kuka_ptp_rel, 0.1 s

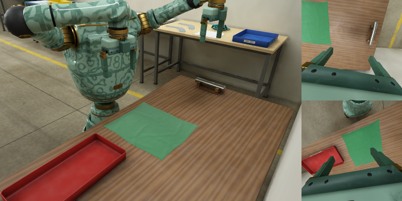R joints 129 42 -99 109 -103 115 -152, 433 -179 246, 0 0 -100, 0 100 0, 110. L joints 132 33 -101 73 163 -133 90, 538 225 324, 0 0 -100, 0 100 0, 110. Torso joints 301. Base. Camera 1085 -635 571, -63 60 -50, 68 74 2

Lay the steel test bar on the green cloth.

R: PTP_REL {A1 -0.03, A2 0.14, A3 -0.06, A4 -0.03, A5 -0.02, A6 -0.03, A7 -0.16}
L: PTP_REL {A1 -0.03, A2 -0.21, A3 -0.02, A4 -0.18, A5 0.01, A6 -0.01, A7 0.02}
SET_base({forward 2.5, left 0.2, turn_left 0.85})
